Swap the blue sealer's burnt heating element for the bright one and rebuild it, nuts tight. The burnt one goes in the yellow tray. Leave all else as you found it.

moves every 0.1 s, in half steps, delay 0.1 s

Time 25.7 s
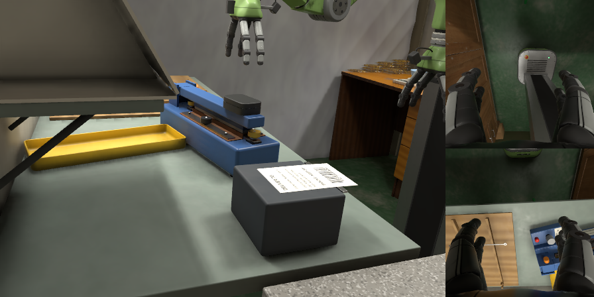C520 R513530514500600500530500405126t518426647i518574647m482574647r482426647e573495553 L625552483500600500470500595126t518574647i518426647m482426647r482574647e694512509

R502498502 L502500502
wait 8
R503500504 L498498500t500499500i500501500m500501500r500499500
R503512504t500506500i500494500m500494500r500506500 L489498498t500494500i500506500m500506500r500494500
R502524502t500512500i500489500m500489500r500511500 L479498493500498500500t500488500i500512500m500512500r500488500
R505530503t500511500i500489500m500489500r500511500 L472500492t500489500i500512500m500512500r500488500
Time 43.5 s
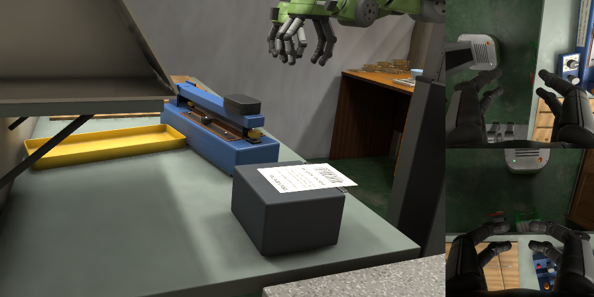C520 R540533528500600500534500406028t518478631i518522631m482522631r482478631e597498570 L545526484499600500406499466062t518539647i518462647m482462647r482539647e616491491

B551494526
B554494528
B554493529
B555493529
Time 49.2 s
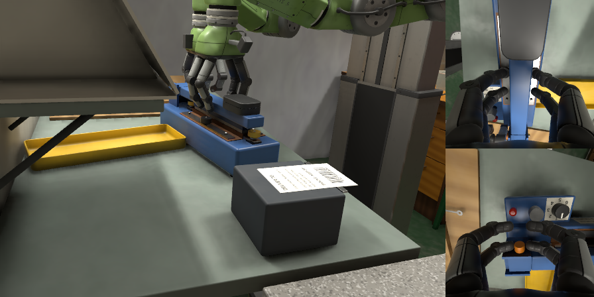C520 R488549485500600500553500415016t518484631i518516631m482516631r482483631e538506541 L499545444500600500415500447039t518527647i518472646m482472647r482528647e571498466

Rt500503500i500495500m500499500r500500499 Lt500495500i500505500m500505500r500495500
Rt500503500i500495500m500500499r500499499 Lt500501500i500505500m500505500r500495500
Rt500504500i500495500 Lt500493498i500509497m500509497r500490497
Rt500504500i500495500 Lt500479492i500528489m500528489r500471488
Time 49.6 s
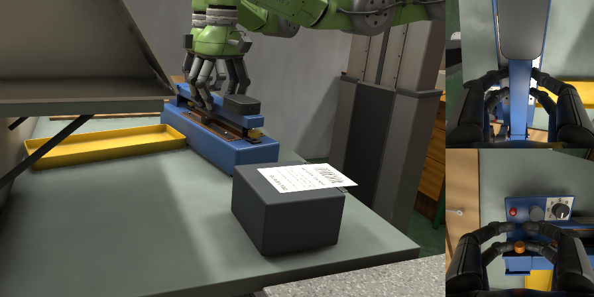C520 R488549485500600500553500415007t518487631i518510631m482515631r482483631e538507541 L498545444500600500415500447034t518525647i518476647m482476647r482525647e571498466

Rt500504500i500495500 Lt500467484i500542476m500543476r500456475
Rt500504500i500496500 Lt500464481i500546471m500546471r500453470
Rt500504500 Lt500466482i500546472r500454471
Rt500504500 Lm500546472
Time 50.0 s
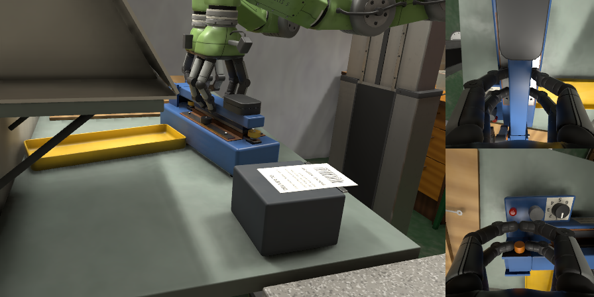C520 R488549485500600500553500415000t518492631i518506631m482515630r482483631e538506541 L498545444500600500415500447029t518522646i518477646m482477646r482522646e571498466

Rt500500498i500497498m500498499r500502499 Lr500455472
Rt500500498i500496497m500497499r500504499
Rt500501498i500495497m500496499
Rm500496499r500504499
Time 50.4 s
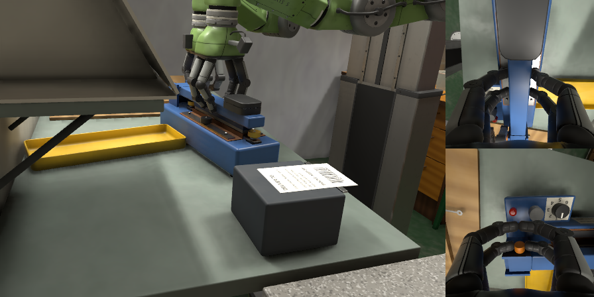C520 R488549485500600500553500415000t518492630i518505631m482515630r482484630e538506541 L498545444500600500415500447029t518522646i518477646m482477646r482522646e571498466

hold
hold
R509498507
R520498511
R533498519
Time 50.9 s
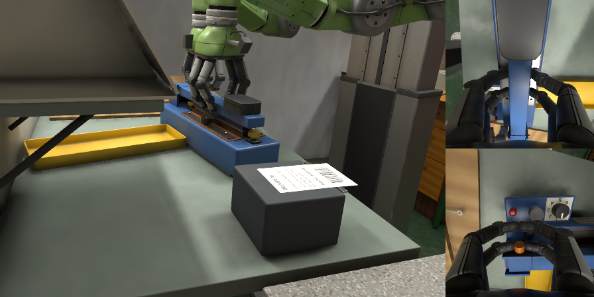C520 R489549486500600500553500415000t518492631i518505630m482514631r482484631e539507542 L498545444500600500415500447029t518522646i518477646m482477646r482522646e571498466

R541498526
R545500529
R545500529
R538498524
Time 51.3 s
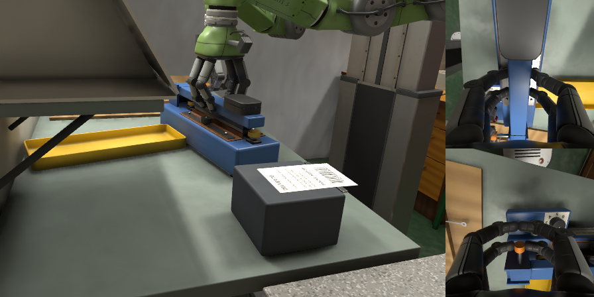C520 R496549490500600499553500415000t518492631i518505630m482514631r482484631e544508547 L499545444500600500415500447029t518522646i518477646m482477646r482522646e571498466

R529500518t500501498
R518500509t500501498i500497498
Rt500501499
hold
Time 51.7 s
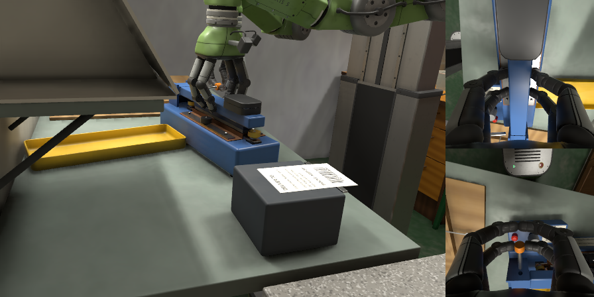C520 R502549493500600499553500415000t518492630i518504630m482514631r482484631e549509552 L499545444500600500415500447029t518522646i518477646m482477646r482522646e571498466

hold
hold
R491498522 L502474502
R477498542 L502452502
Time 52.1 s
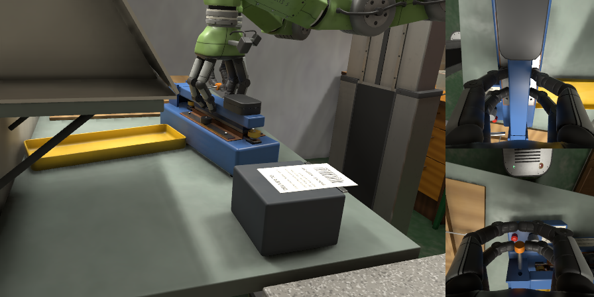C520 R502549493500600500553500415000t518491630i518504630m482514631r482484631e548508552 L498545444500600500415500447029t518522646i518477646m482477646r482522646e571498466

R458500566 L504436497
R445500576 L513438490500498500500
R435498561 L529452469500490500500
R429498534 L550472443500482500500
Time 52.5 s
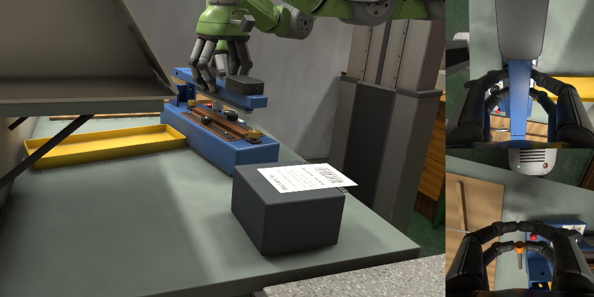C520 R494549505500600499553499415000t518491630i518504630m482514631r482484631e549508555 L499535443499600500415499447029t518522646i518477646m482477646r482522646e571492466

R428498506 L570486420500476498500
R433498489 L584488403500470498500
R436500494 L590490396502456500500
R439500514 L592492394500440500500
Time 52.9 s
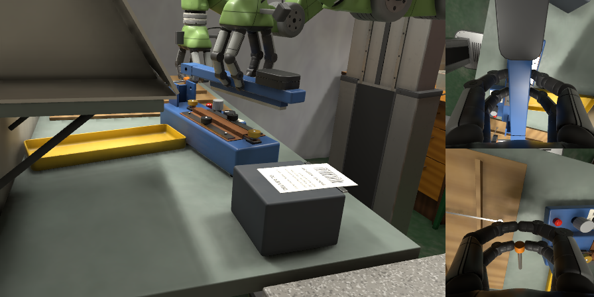C520 R479549508501600499553499415000t518491630i518504630m482514631r482484631e541507551 L512531428500600500425499434029t518522646i518477646m482477646r482522646e578491462

R448502551 L592494396500420498500
R457506586t500501499e493494521 L591498398500404498500
R466510613 L589500398500394498500e518504461
R467510623 L589500398500394498500e517498457
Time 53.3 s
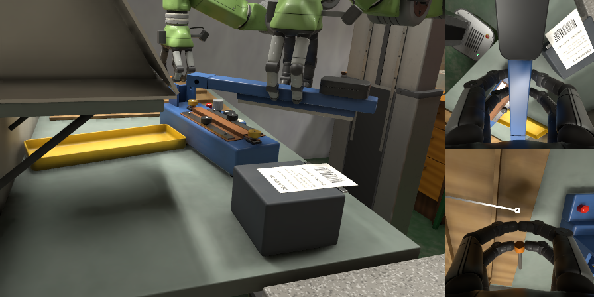C520 R468550517501600499553499415000t518491630i518504630m482514631r482484631e535506551 L530530406499600500470500405029t518522646i518477646m482477646r482522646e585492456

R464512625502504502500i500498498 L582500406500404498500e515492457
R459514624502508502500i500498499 L568500420498418498500e512492462
R453516619502512500500 L548500444498440498500e508490472
R446518618502516500500 L529498465498462498500e505492483
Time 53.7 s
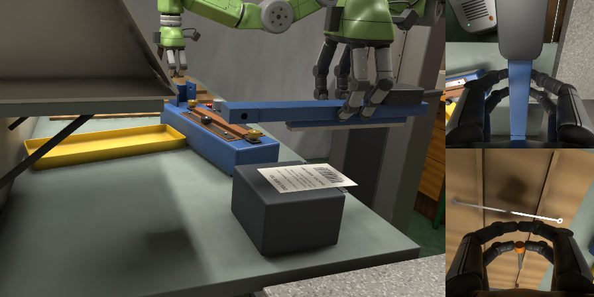C520 R460553543500600499550499414000t518491630i518504630m482514631r482484631e535505557 L546531387500600501537501407029t518522646i518477646m482477646r482522646e588491447

R442518619502518502500 L514496486498482500500e503494493
R444520619502518502500e470502517 Le500500498
R450516605502516502500
R458512588502514500500
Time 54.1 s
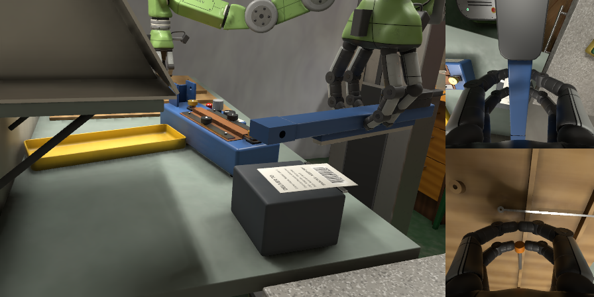C520 R449557567500600499540499408000t518491630i518504630m482514631r482484631e525505563 L550531382500600500553500415029t518522646i518477646m482477646r482522646e589490445

R469506560502510500500
R481504535502508502500
R492500515
hold
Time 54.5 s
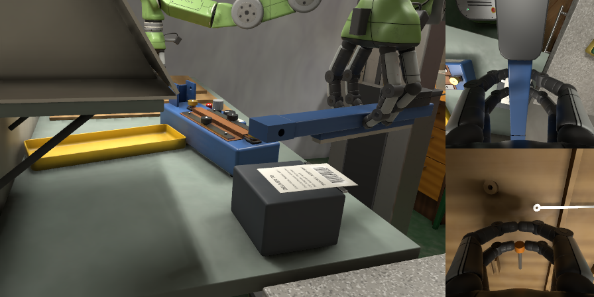C520 R442560581501600500532499405000t518491630i518504630m482514631r482484631e517503568 L550531382500600500553500415029t518522646i518477646m482477646r482522646e589490445

hold
hold
hold
hold
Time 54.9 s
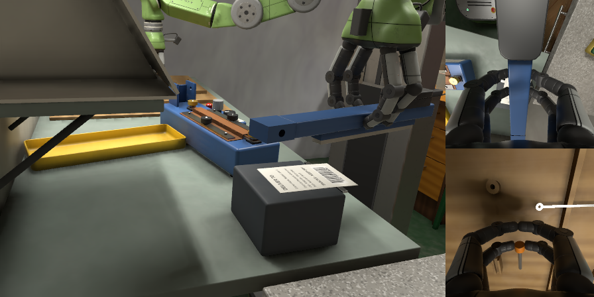C520 R442559581501600500532500405000t518491630i518504630m482514631r482484631e517504568 L550531382500600500553500415029t518522646i518477646m482477646r482522646e589490445

R500514502
R502530502500498498500
R502536502
R502532502
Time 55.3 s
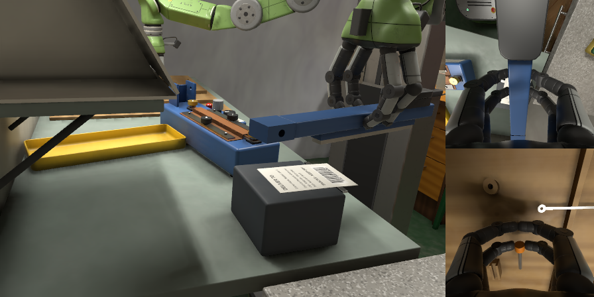C520 R441564581502600500533500406000t518491630i518504630m482514631r482484631e516505568 L550531382500600500553500415029t518522646i518477646m482477646r482522646e589490445

R502526502
R502518502
R502508502t500498500i500503500m500499499r500501499
Rt500492501i500511501m500503500r500498500
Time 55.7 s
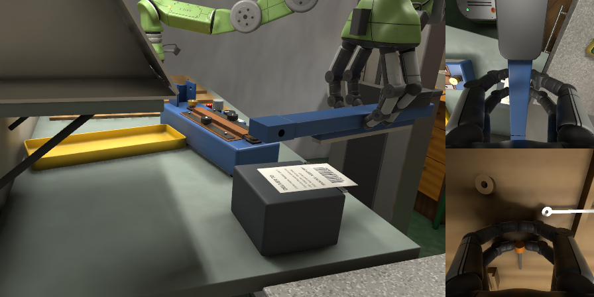C520 R441569581502600500533500406000t518491630i518504630m482514631r482484631e517506568 L550531382500600500553500415029t518522646i518477646m482477646r482522646e589490445

R502500502t500488501i500517501m500506500r500495500
Rm500506500r500495500
Ri500509500
Ri500503500
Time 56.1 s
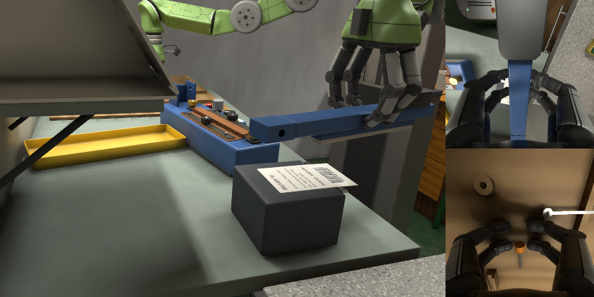C520 R442569581502600500533500406025t518479631i518520631m482520631r482479631e517507568 L550531382500600500553500415029t518522646i518477646m482477646r482522646e589490445

hold
hold
R502478498t500499500i500502500m500502500r500499500 Lt500467483i500546471m500546471r500455473
R505460491500504500500t500498500r500498500
R511450470500510500500m500502500
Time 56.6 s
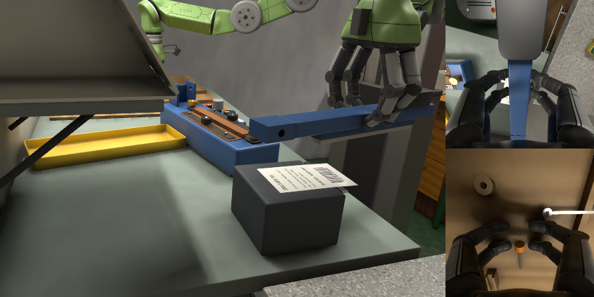C520 R442568581502600500533500406027t518479631i518521631m482521631r482478631e517506568 L550531382500600500553500415029t518522646i518477646m482477646r482522646e589491445

R522456446498518502500
R529458416499528504500
R536464395498534502500
R538466384498538502500
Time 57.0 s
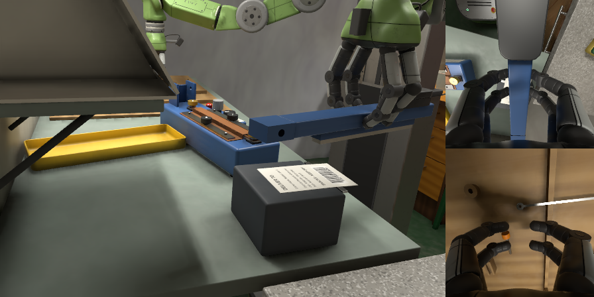C520 R445558571499600500521500402030t518477631i518523631m482523631r482477631e522506564 L550531382500600500553500415029t518522646i518477646m482477646r482522646e589490445

R540466384498540502500
R540466382499540504500
R540466382499540504500
R540466382498540502500
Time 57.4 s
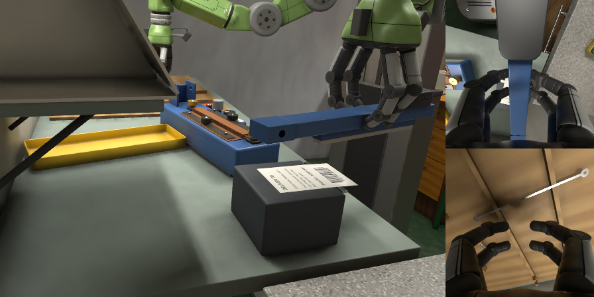C520 R452551546496600501493501400030t518477631i518523631m482523631r482477631e529508557 L550531382500600500553500415029t518522646i518477646m482477646r482522646e589490445

R540466382498540502500
R542466382501540504500
R546466385501540504500e502482461
R553466390501538504500
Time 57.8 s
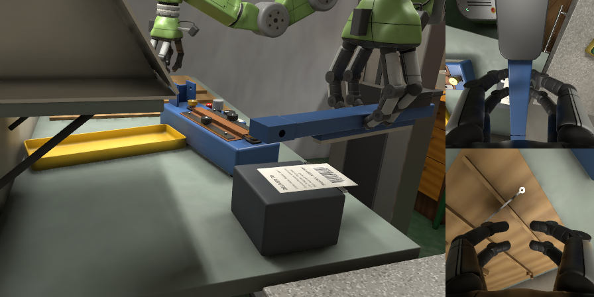C520 R460544522493600503465501406030t518477631i518523631m482523631r482477631e531507550 L550531382500600500553500415029t518522646i518477646m482477646r482522646e589490445

R562468395500538502500
R570478397500540502500
R575484399501542504500
R577494400501542504500
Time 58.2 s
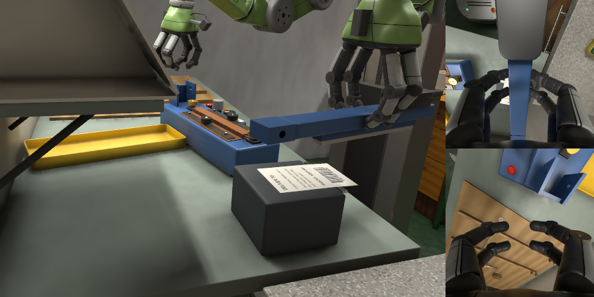C520 R472538499492599507440501420030t518477631i518523631m482523631r482477631e533503541 L550531382500600500553500415029t518522646i518477646m482477646r482522646e589490445

R579498402500542502500
R579498402502542502500
R577502402502542502500
R571512401502540502500
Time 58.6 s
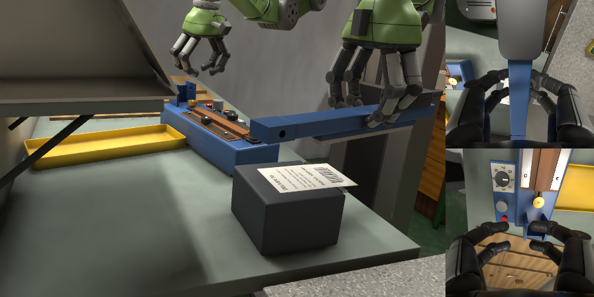C520 R488538478492599512418500442030t518477631i518523631m482523631r482477631e535500531 L550531382500600500553500415029t518522646i518477646m482477646r482522646e589490445

R563524405500538502500
R553532414500534502500
R539534429500528500500
R525528453500518500500
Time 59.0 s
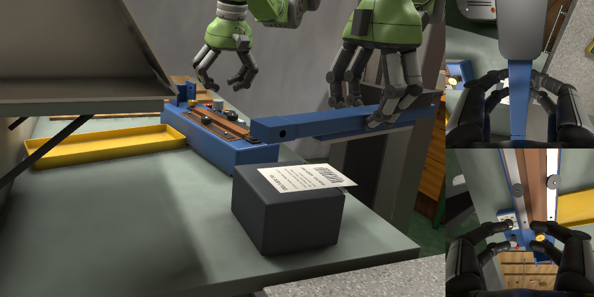C520 R502542458494598517406500467030t518477631i518523631m482523631r482477631e536499516 L550531382500600500553500415029t518522646i518477646m482477646r482522646e589490445

R514516475498510500500
R507506491
R502500500
hold
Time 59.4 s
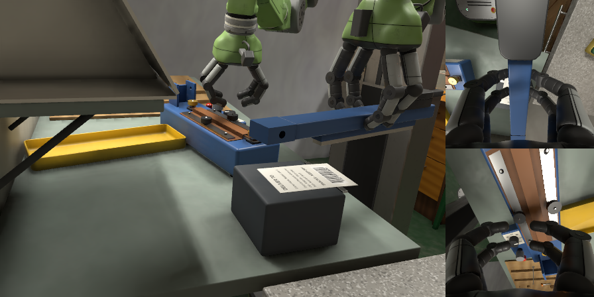C520 R505547450495598518403500476030t518477631i518523631m482523631r482477631e536501510 L550531382500600500553500415029t518522646i518477646m482477646r482522646e589490446

hold
hold
hold
hold
